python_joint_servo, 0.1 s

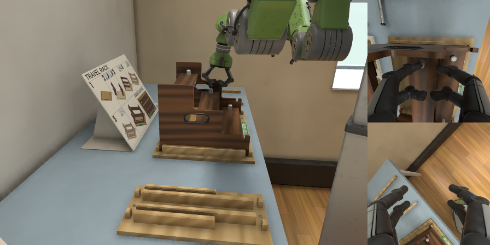R joints 60 -17 84 58 128 138 -101, 312 -604 248, 16 -26 -95, -96 18 -21, 82, tips 18 -49 146, 18 49 147, -18 49 147, -18 -49 147. L joints -53 44 33 17 134 114 -135, 474 -263 147, 13 6 -99, -85 -50 -15, 26, tips 18 21 137, 18 -21 145, -18 -11 109, -18 11 108. Torso joints 702. Base. Camera -117 735 458, 56 -74 -38, -79 -61 0
right.servo_j([1.055, -0.289, 1.473, 1.018, 2.227, 2.416, -1.765])
right.gripper.move(0.082)
right.move_thumb(0.018, -0.049, 0.146)
right.move_index(0.018, 0.049, 0.147)
right.move_middle(-0.018, 0.049, 0.147)
right.move_ring(-0.018, -0.049, 0.147)
left.servo_j([-0.921, 0.769, 0.583, 0.304, 2.342, 1.989, -2.357])
left.gripper.move(0.026)
left.move_thumb(0.018, 0.021, 0.137)
left.move_index(0.018, -0.021, 0.145)
left.move_middle(-0.018, -0.011, 0.109)
left.move_ring(-0.018, 0.011, 0.108)
torso.move(0.702)
base.move(0.000, 0.000, 0.000)

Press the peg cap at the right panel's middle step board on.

right.servo_j([1.053, -0.280, 1.468, 1.011, 2.228, 2.414, -1.762])
right.move_thumb(0.018, -0.050, 0.146)
right.move_middle(-0.018, 0.048, 0.147)
right.move_ring(-0.018, -0.050, 0.147)
left.servo_j([-0.919, 0.783, 0.548, 0.302, 2.357, 1.968, -2.346])
left.gripper.move(0.024)
left.move_index(0.018, -0.019, 0.146)
left.move_middle(-0.018, -0.012, 0.108)
left.move_ring(-0.018, 0.011, 0.109)
